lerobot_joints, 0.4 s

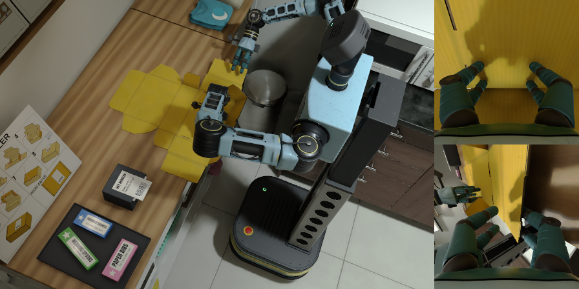R joints 54 73 -83 89 -38 62 -106, 418 -261 44, -2 82 -58, 1 -58 -82, 26, tips 19 -21 131, 19 22 131, -19 23 131, -19 -21 131. L joints 93 20 -118 101 -93 63 -7, 407 41 17, 0 1 -100, 2 -100 -1, 72, tips 19 44 131, 19 -44 131, -19 -43 131, -19 44 131. Torso joints 738. Base. Camera 132 992 1520, 13 -51 -85, -92 -38 8
{"right_j1.pos": 53.7, "right_j2.pos": 73.4, "right_j3.pos": -82.6, "right_j4.pos": 88.5, "right_j5.pos": -37.6, "right_j6.pos": 62.3, "right_j7.pos": -105.6, "right_grip.pos": 24, "right_thumb_x.pos": 18.6, "right_thumb_y.pos": -20.5, "right_thumb_z.pos": 131.2, "right_index_x.pos": 18.6, "right_index_y.pos": 22.2, "right_index_z.pos": 131.2, "right_middle_x.pos": -18.6, "right_middle_y.pos": 23.5, "right_middle_z.pos": 131.3, "right_ring_x.pos": -18.6, "right_ring_y.pos": -20.9, "right_ring_z.pos": 131.2, "left_j1.pos": 92.9, "left_j2.pos": 19.6, "left_j3.pos": -117.8, "left_j4.pos": 101.0, "left_j5.pos": -92.7, "left_j6.pos": 63.3, "left_j7.pos": -7.3, "left_grip.pos": 64, "left_thumb_x.pos": 18.5, "left_thumb_y.pos": 44.1, "left_thumb_z.pos": 130.6, "left_index_x.pos": 18.6, "left_index_y.pos": -44.1, "left_index_z.pos": 131.2, "left_middle_x.pos": -18.6, "left_middle_y.pos": -43.4, "left_middle_z.pos": 131.4, "left_ring_x.pos": -18.6, "left_ring_y.pos": 44.0, "left_ring_z.pos": 130.8, "t1.pos": 737.6, "forward.pos": 0.0, "left.pos": 0.0, "turn_left.pos": 0.0}

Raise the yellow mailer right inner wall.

{"right_j1.pos": 53.8, "right_j2.pos": 73.8, "right_j3.pos": -82.4, "right_j4.pos": 88.0, "right_j5.pos": -37.4, "right_j6.pos": 63.3, "right_j7.pos": -106.0, "right_grip.pos": 17, "right_thumb_x.pos": 18.6, "right_thumb_y.pos": -12.5, "right_thumb_z.pos": 131.2, "right_index_x.pos": 18.6, "right_index_y.pos": 22.2, "right_index_z.pos": 131.2, "right_middle_x.pos": -18.6, "right_middle_y.pos": 23.5, "right_middle_z.pos": 130.7, "right_ring_x.pos": -18.6, "right_ring_y.pos": -12.9, "right_ring_z.pos": 131.1, "left_j1.pos": 92.3, "left_j2.pos": 19.6, "left_j3.pos": -118.1, "left_j4.pos": 100.7, "left_j5.pos": -93.1, "left_j6.pos": 62.6, "left_j7.pos": -7.4, "left_grip.pos": 62, "left_thumb_x.pos": 18.6, "left_thumb_y.pos": 43.4, "left_thumb_z.pos": 131.4, "left_index_x.pos": 18.6, "left_index_y.pos": -41.8, "left_index_z.pos": 131.6, "left_middle_x.pos": -18.6, "left_middle_y.pos": -41.6, "left_middle_z.pos": 131.4, "left_ring_x.pos": -18.6, "left_ring_y.pos": 42.8, "left_ring_z.pos": 131.8, "t1.pos": 737.1, "forward.pos": -0.1, "left.pos": 0.2, "turn_left.pos": 0.0}
